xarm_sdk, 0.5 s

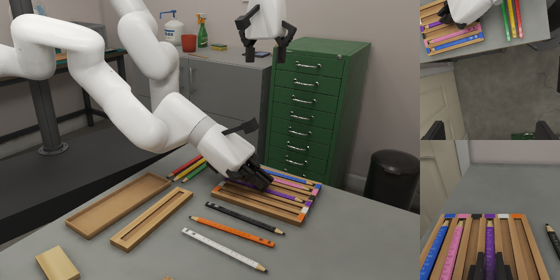R 557 203 37, 86 22 -47, 25 -97 0, 11. L 400 405 246, 13 -14 -98, -99 -1 -13, 89. Camera 929 -317 432, -64 63 -43, 70 71 0
right.set_servo_cartesian([556.7, 202.5, 37.1, 179.7, -62.3, 14.8])
right.set_gripper_position(106)
left.set_servo_cartesian([399.6, 404.6, 245.8, -172.2, -7.9, -90.5])
left.set_gripper_position(850)

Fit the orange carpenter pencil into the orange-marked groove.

right.set_servo_cartesian([556.7, 201.9, 46.2, 179.6, -61.7, 14.8])
right.set_gripper_position(249)
